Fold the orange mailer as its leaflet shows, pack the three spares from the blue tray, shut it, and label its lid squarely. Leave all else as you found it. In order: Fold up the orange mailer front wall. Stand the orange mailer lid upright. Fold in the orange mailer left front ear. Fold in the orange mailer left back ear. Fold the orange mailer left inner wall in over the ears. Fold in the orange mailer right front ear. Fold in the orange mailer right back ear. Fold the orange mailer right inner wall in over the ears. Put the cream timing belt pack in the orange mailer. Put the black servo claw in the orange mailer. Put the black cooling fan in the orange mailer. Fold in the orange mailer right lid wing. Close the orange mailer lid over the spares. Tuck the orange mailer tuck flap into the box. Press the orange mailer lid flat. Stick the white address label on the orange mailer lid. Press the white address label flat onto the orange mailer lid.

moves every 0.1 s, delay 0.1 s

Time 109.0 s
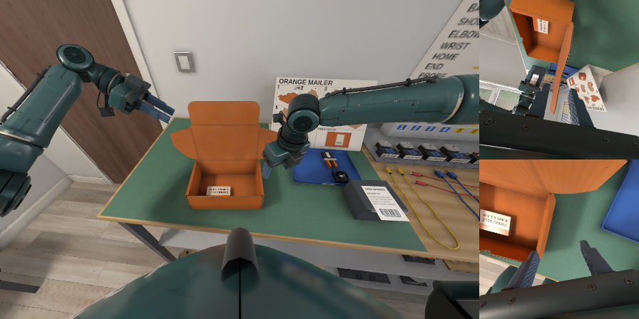C545 R528594334492598516589500546069e602522297 L451559355579561500500500600032e391558290 E500545

R561502522500527500500e526505477
R559503532500518500500
R554505539500510499500
R550505545500505499500
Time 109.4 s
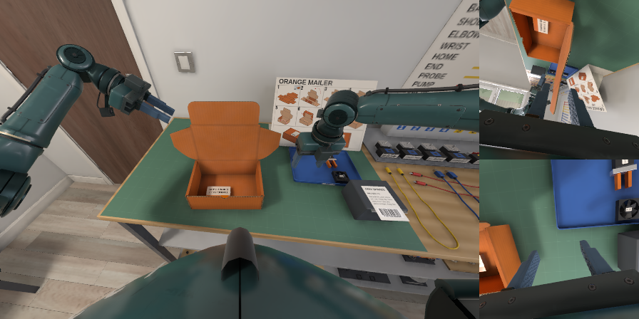C545 R557595343499599517600500501069e614524287 L451559355579561500500500600032e391558290 E500545

R547505548
R546505549e490506512
R546506549
R544505547501500499500
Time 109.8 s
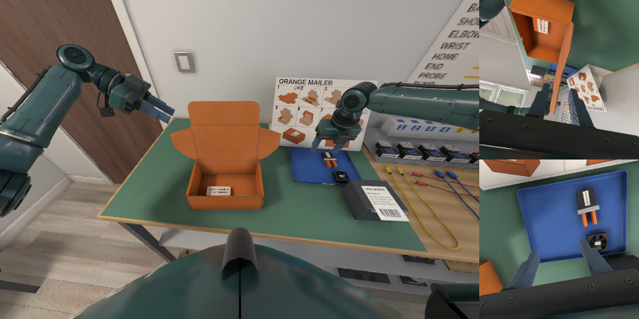C545 R579597364501599516600500496069e613528289 L451559355579561500500500600032e391558290 E500545

R539505543
R529509533501500500500
R519516522
R509523512
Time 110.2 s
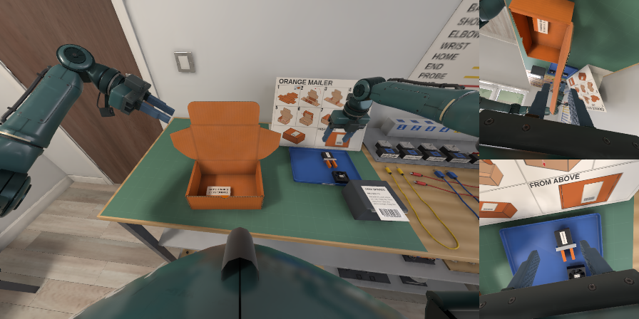C545 R597600381501599516600500495069e604534298 L451559355579561500500500600032e391558290 E500545

R502527504
R499518500
R499506500
hold
